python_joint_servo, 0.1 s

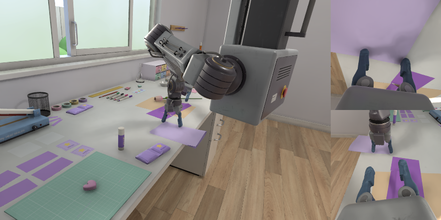R joints 105 38 26 83 -36 -62 69, 389 -136 99, -29 87 -40, 89 40 23, 54. L joints 110 -6 54 99 49 -14 117, 324 4 15, 0 0 -100, 97 23 0, 72. Torso joints 456. Base. Camera -219 739 421, 58 -73 -36, -76 -65 9
right.servo_j([1.831, 0.657, 0.451, 1.447, -0.633, -1.086, 1.196])
right.gripper.move(0.054)
left.servo_j([1.924, -0.103, 0.940, 1.730, 0.860, -0.250, 2.039])
left.gripper.move(0.072)
torso.move(0.456)
base.move(0.000, 0.000, 0.000)

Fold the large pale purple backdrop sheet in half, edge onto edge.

right.servo_j([1.930, 0.633, 0.242, 1.626, -0.736, -1.037, 0.863])
left.servo_j([1.973, -0.038, 0.939, 1.788, 0.800, -0.286, 1.967])
